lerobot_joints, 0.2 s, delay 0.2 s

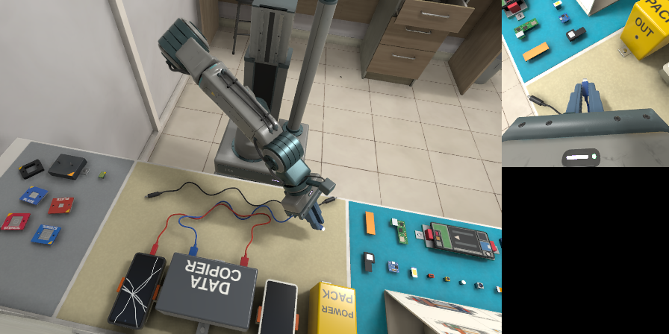R joints 63 35 106 123 -28 35 -11, 440 237 63, 26 56 -79, 91 -42 0, 10. Torso joints 291. Base. Camera 753 95 700, -56 -7 -82, -21 98 6
{"j1.pos": 63.0, "j2.pos": 35.0, "j3.pos": 106.4, "j4.pos": 122.7, "j5.pos": -28.3, "j6.pos": 34.6, "j7.pos": -10.6, "grip.pos": 9, "t1.pos": 291.4, "forward.pos": 0.0, "left.pos": 0.0, "turn_left.pos": 0.0}

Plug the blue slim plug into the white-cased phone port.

{"j1.pos": 70.0, "j2.pos": 24.0, "j3.pos": 106.3, "j4.pos": 122.9, "j5.pos": -25.9, "j6.pos": 28.6, "j7.pos": 1.4, "grip.pos": 0, "t1.pos": 291.4, "forward.pos": -0.1, "left.pos": 0.0, "turn_left.pos": 0.0}
